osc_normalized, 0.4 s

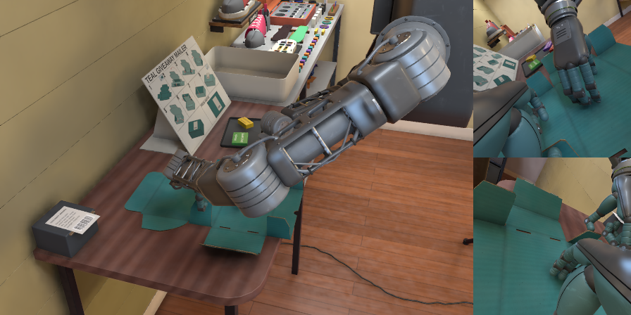R 393 -24 857, 0 1 -100, 49 87 1, 67, tips 15 8 124, 21 89 126, 4 91 125, -12 91 122. L 495 73 897, 0 -10 -100, -5 99 -10, 26, tips 16 -20 105, 16 -77 108, 6 -43 74, -10 -40 66. Base. Camera 70 1099 1741, 27 -80 -54, -95 -30 -2

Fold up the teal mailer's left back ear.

[0.000, 0.000, 0.000, 0.000, 0.000, 0.000, -0.48, 0.000, 0.000, 0.000, 0.000, 0.000, 0.000, 0.000, 0.000, 0.000, 0.000, 0.000, 0.000, 0.008, -0.222, -0.254, -0.004, -0.006, 0.000, 0.43, -0.007, 0.012, 0.010, 0.000, 0.000, 0.000, 0.000, 0.000, 0.000, 0.000, 0.000, 0.000, 0.000, 0.000, 0.000]
